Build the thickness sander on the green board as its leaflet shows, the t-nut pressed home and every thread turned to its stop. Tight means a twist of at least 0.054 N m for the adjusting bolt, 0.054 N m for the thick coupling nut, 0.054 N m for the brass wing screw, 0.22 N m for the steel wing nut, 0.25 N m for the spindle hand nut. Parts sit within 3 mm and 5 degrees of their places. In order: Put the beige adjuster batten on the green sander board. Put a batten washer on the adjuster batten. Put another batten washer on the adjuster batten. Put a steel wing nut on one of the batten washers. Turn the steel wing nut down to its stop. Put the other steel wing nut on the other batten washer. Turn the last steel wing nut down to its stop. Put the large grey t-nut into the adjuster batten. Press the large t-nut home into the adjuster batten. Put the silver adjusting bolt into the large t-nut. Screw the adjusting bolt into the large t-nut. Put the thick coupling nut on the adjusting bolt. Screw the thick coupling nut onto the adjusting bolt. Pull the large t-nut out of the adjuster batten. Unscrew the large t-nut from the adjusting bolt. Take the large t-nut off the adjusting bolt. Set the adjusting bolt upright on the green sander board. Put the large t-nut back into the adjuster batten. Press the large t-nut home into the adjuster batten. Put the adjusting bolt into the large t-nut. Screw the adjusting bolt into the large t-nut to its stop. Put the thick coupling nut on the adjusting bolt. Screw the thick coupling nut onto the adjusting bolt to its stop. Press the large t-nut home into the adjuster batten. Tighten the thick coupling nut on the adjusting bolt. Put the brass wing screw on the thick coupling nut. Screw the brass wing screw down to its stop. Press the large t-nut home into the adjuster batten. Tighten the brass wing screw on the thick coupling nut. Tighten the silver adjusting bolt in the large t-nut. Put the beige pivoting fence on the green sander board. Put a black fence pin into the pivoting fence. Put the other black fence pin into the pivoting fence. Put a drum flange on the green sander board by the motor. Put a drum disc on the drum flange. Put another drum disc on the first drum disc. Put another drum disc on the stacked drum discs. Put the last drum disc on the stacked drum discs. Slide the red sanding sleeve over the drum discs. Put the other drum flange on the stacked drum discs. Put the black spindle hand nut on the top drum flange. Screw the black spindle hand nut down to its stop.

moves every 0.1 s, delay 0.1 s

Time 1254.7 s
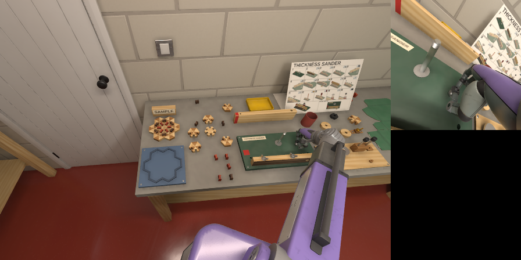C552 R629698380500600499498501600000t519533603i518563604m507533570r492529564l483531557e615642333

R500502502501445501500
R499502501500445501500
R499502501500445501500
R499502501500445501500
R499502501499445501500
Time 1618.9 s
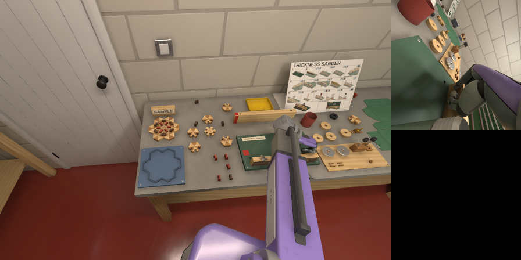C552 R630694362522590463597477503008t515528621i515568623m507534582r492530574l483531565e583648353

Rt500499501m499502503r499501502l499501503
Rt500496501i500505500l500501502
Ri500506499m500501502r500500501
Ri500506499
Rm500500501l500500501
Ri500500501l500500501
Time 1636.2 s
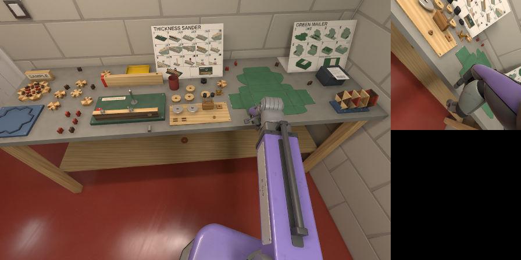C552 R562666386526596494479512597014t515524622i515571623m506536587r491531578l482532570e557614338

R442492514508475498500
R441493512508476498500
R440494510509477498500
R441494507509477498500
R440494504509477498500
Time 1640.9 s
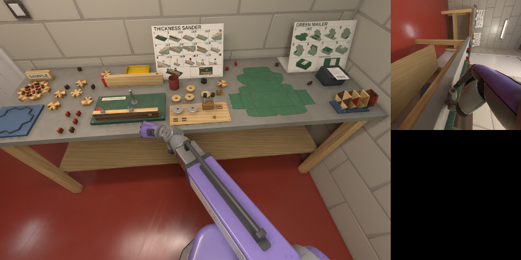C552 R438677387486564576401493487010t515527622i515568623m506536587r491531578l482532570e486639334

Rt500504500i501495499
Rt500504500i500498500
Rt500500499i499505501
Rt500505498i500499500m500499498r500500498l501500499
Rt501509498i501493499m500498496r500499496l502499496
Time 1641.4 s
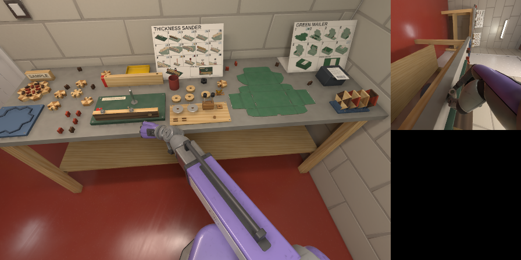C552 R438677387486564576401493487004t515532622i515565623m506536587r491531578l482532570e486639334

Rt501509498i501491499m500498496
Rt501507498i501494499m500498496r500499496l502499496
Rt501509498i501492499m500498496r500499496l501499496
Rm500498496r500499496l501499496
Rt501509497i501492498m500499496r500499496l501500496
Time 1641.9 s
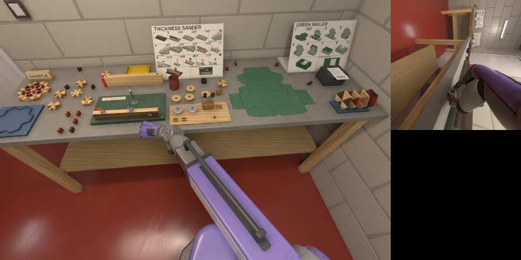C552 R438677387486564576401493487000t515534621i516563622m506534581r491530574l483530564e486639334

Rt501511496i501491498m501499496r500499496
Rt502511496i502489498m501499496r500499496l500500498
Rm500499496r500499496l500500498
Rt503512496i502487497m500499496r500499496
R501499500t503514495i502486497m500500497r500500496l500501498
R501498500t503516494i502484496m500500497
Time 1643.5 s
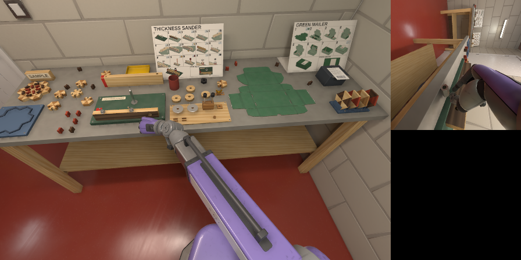C552 R438672389486564575401493487000t515539620i516562622m507534581r492530573l483531565e485635336

hold
Rt500499501i500498500
Ri500500501l500501501
Ri500499500
Ri500497500
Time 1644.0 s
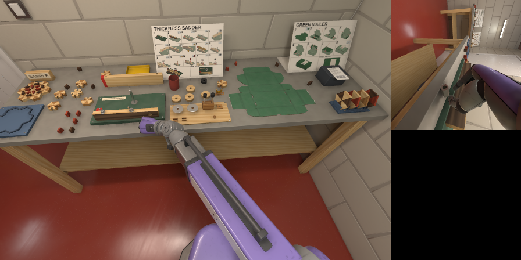C552 R438672389486564576401493487001t515534622i516564623m506536586r491531579l482532570e485635336

R501499499t500494500i499502500
R501499497t500491500i499506501
R501499496
R501499496i500504500
hold
hold
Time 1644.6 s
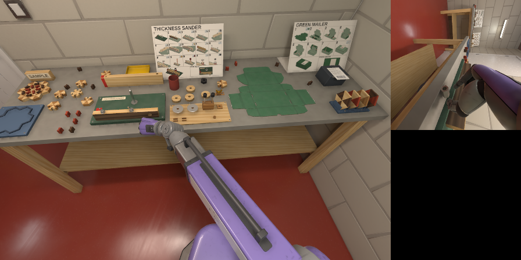C552 R438672388486564576401493487012t515526622i515569623m506536587r491531579l482532570e486635335

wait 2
R501503498500499496500
R502508496501498492500
R501510496502498490500
R501509496502498490500
R501507497501499492500
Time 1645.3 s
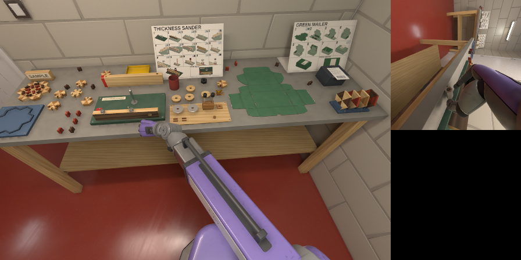C552 R439675387490564576401502485013t515525622i515570623m506536587r491531579l482532570e484635334

R501504498500499495500
hold
R501499499500500499500
hold
hold
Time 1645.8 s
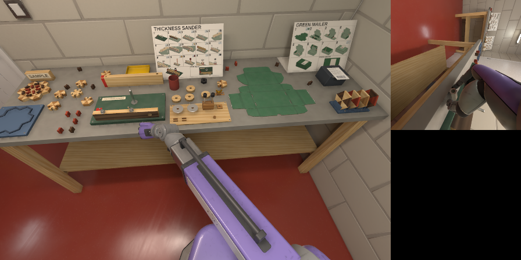C552 R439677386494564577402511484013t515525622i515570623m506536587r491531579l482532570e482635334

hold
Rt500505500i500494499
Rt500506500i500493499
Rt500506500
Rt500505500i500499500
Rt500504500
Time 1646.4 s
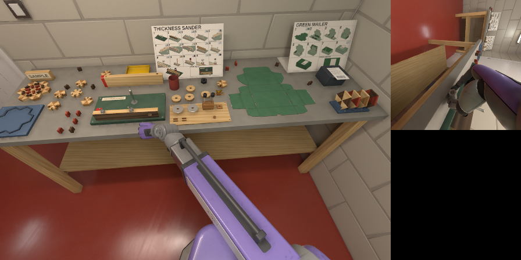C552 R439677386494564577402511484004t515530622i516564622m506536587r491531579l482532570e482635334

Rt500500499
Rt500501499i500502500
Rt501507497i501495499m500499499r500500498l501500499
Rt501511497i501491499m500498496r500499496l502499496
Rt501508498i501494499
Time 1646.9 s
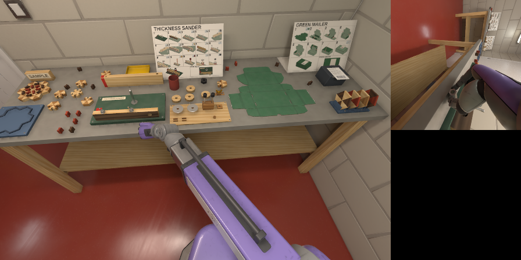C552 R439677386494564577402511484002t515533621i516565622m506536586r491531578l482532570e482635334

Ri501494499m500498496r500499496l502499496
Rt501508498i501491498m501498496r500499496l501499496
Rm501499496r500499496l501499496
Rt501509497m500499496r500499496l501499496
Ri501491498m500499496r500499496l501500496
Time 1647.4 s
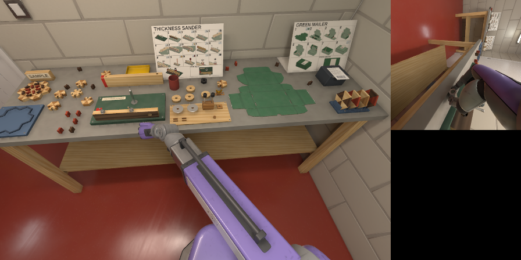C552 R439677386494564577402511484000t515535622i516564622m507533580r491530573l483530563e482635334

Rt501510497m500499496r500499496
Ri501490498m500499496r500499496l500500498
Rt501511497m500499496r500500496l500500498
Rm500500496r500500496
Ri502488497r500500496l500501499
R501500500t502511496m500500497
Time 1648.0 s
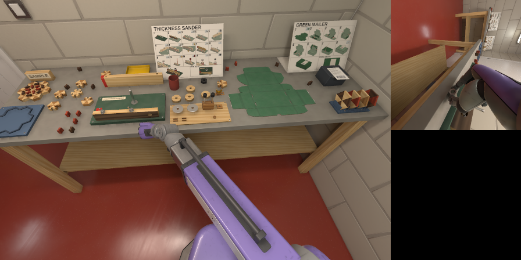C552 R439677386494564577402511484000t515535622i515564622m507532572r492528566l483530557e482635334

Rm500500498r500500497
Rt502512495
Rt502514494i502487497
Rt501509497i501493499
Rt501507498r500501498
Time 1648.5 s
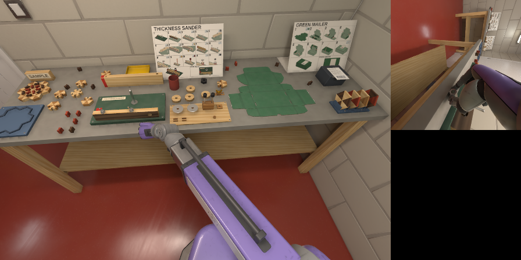C552 R439677386494564577402511484000t515536621i516563622m507532570r492528565l483531556e482635334

Rm500500501
R500498501i501493499r500501499l501500502
R500497503i501495499
R500497506i500496499m500500502l501500503
R500498508t501507498m500501503r499500500
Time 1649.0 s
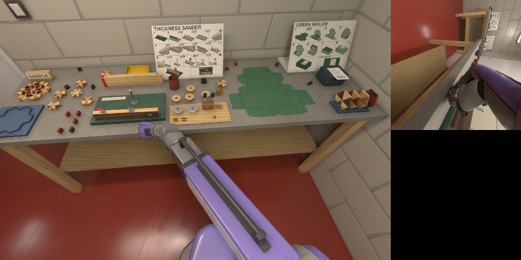C552 R439677387494564577402511484000t515535622i516563622m507532571r492529565l483531557e482635334

R500498508t501506498i500497499m500501503r500500501l500500504
R500498507m500501503r500500501
R501498505
Rt500507498i501495499
Rt500508498i501493499
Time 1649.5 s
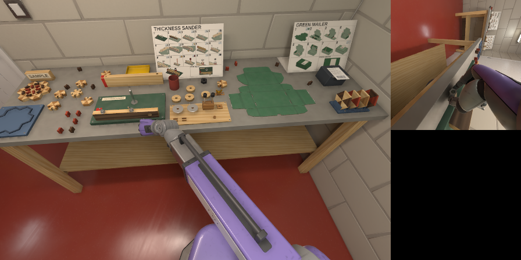C552 R439677391494564576402511484000t516535622i516564622m507533575r492529567l483531560e481635338

Rt500509497m500499499r500500498l501500500
Ri501492498m500499498r500500497
Rl501500499
Rt500507498i501493499l501500500
Rt500508497i501492498m500500499
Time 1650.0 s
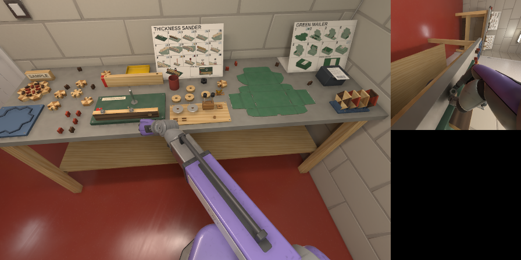C552 R439676391494564577402511484000t516536622i516564622m507533574r492529566l483531559e481635338

Rm500500499r499500498
Rt500509497i501491498m500500499l501500500
Rm500500498
Rr500500497l500500499
hold
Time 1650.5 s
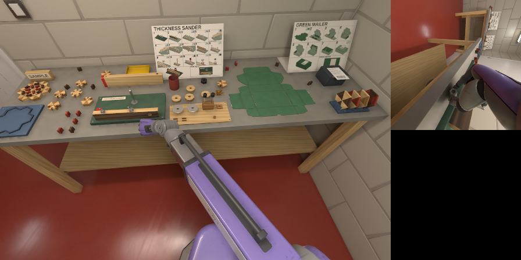C552 R439676391494564577402511484000t516536622i516564622m507533571r492529565l483531557e481635338

Rm500500499
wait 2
R500498499
R500497499
R500495499
R501494500
R501494500
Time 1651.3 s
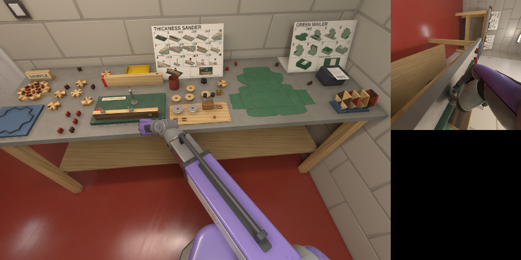C552 R438676390494564576402511484000t516536622i516564622m507533571r492529564l482531557e481634338

R501495500
hold
hold
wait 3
R501495499
R500490500501500499500
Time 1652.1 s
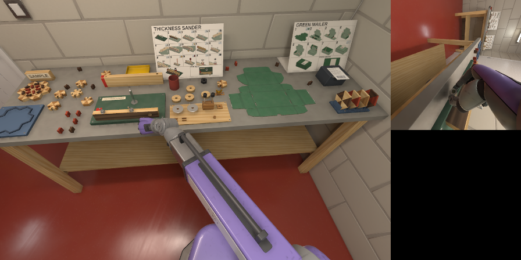C552 R438674391494564577402511484000t516536622i516564622m507533571r492529564l482531557e481633338

R498481501503501493500
R495476503505502485500
R491477507508503474500t499510496i501490498l501500500
R490482511511504468500t499512495i502487497m500500499
R491490513510504473500t500514495i502485497
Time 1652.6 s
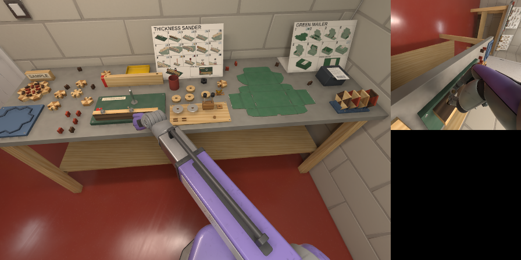C552 R436665393512557581408537488000t515536622i515564622m507533571r492529564l483531557e473624337

R494497512507503482500t502515494i503483496
R498502507504502490500t502517493i503481495
R500501502t503520491i503481494
Rt502518493i502485496
Rt501512495i501491498
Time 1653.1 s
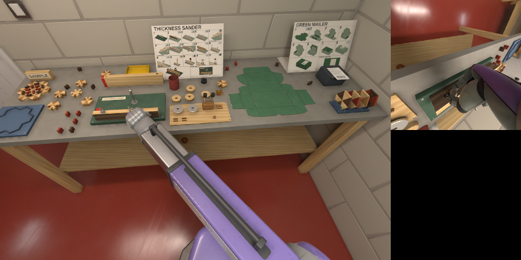C552 R435664397527545585418558495000t514536622i516562622m507533570r492529564l483531557e459622338

Rt501510497i501493499
hold
Ri501492498
hold
hold
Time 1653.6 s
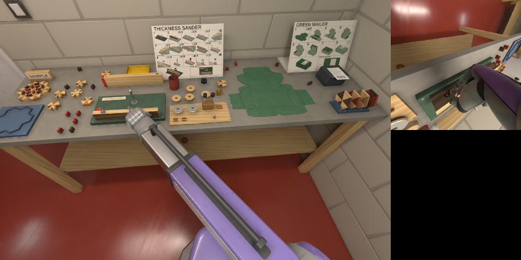C552 R435664397527545585418558495000t514536622i515564622m507533570r492529564l483531557e459622338

hold
hold
R502505500
R504511501501499500500
R505514501502499500500
R505511501
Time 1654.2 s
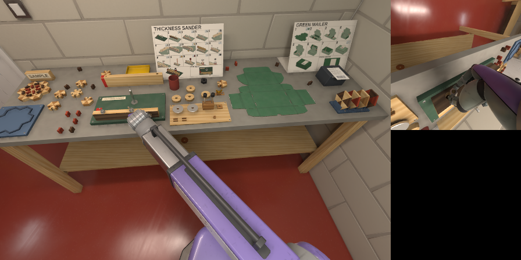C552 R436667398526544586418558495000t515537622i515564622m507533570r492529564l483531557e459624339

R503507501501500501500
R501503503
R499500503
R499500502
R500499503t501511496i502489498
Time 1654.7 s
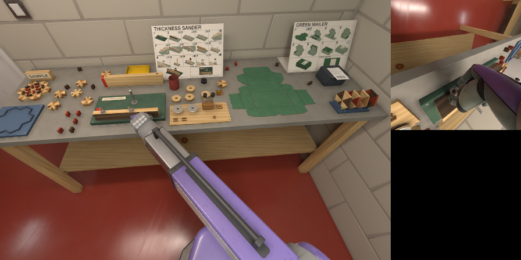C552 R436670399526543586418557496000t515536622i516564622m507533570r492529564l483531557e460627339

R500499504t500513494i502487497
R500499504t500515493i502485496
R500500505t500517493i502483496
Rt501520491i503483495
Rt501521491i503482495
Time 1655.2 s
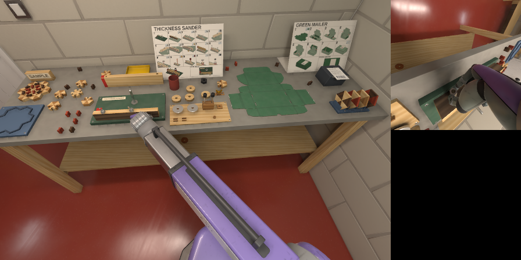C552 R436670400526544586418557496000t516536622i516562622m507533570r492529564l483531557e460627340

hold
hold
hold
R501499501
R501499499
R501499498
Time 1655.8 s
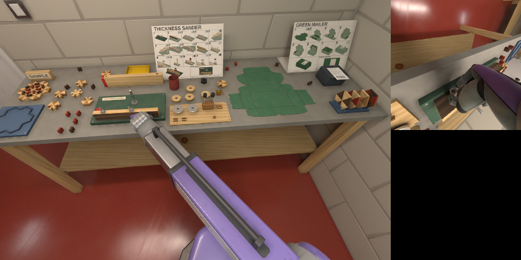C552 R436670399526543586418557496000t516536621i516562622m507533570r492529564l483531557e460627340

R501499498
R501498498t501518493i502485496
R501497498t500512496i501491498
R501497499t500510497i501493499
hold
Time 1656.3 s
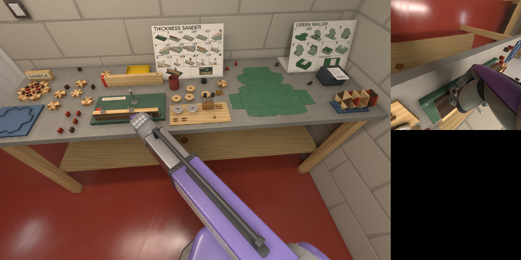C552 R436670399526543586418557496000t515536622i516563622m507533570r492529564l483531557e460627339

hold
hold
hold
R501500500503501500500
R501500500506501501500
R501500500
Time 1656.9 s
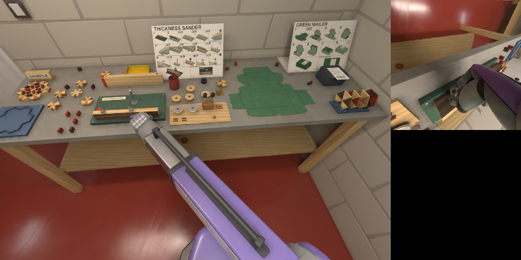C552 R436669399526542587418557497000t515536622i516563622m507533570r492529564l483531557e460627339

hold
R501499501
R501499502
R501499503
R500499503
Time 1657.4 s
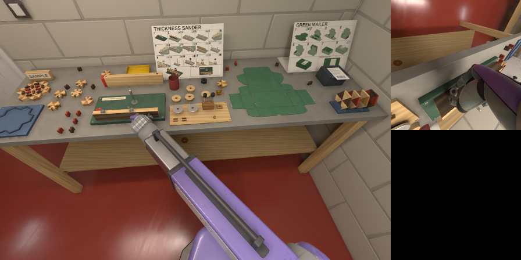C552 R436669399526539588418557500000t515536622i516563622m507533570r492529564l483531557e461629338

Rt502511496
hold
R501499499
hold
hold
